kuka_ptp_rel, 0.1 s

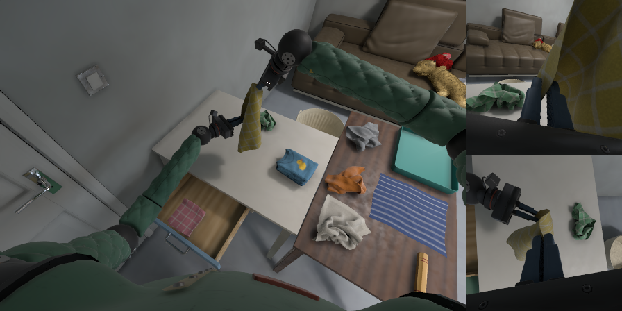R joints 66 38 -68 112 -120 74 -4, 791 -27 1238, 40 36 -84, 90 -34 28, 2. L joints 17 17 -25 88 98 -31 105, 853 41 1002, 60 -80 -4, -80 -60 0, 9. Torso joints 937. Base. Head 6 53. Camera 139 6 1687, 59 6 -81, 10 -100 0

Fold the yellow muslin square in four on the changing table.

R: GRIP(0.0)
L: PTP_REL {A1 0.01, A2 0.04, A3 -0.02, A4 0.04, A5 -0.04, A6 0.01, A7 0.10}
L: GRIP(3.9)
